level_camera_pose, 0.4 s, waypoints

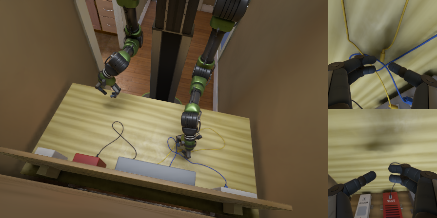R -233 808 534, -4 97 -24, 99 0 -17, 24, tips 0 -21 130, 12 20 130, -12 20 131. L 190 914 268, -12 99 -4, 34 0 -94, 24, tips 0 21 129, 12 -20 130, -12 -20 130. Base. Camera 955, 9 87 49, 100 -10 0
R442702384496597476599500483024t500500500i500500500m500500500 L548729317488599496534500406024t500500500i500500500m500500500 B500500500

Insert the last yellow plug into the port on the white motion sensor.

R442702383i500501500 L548739316488599496532500405023
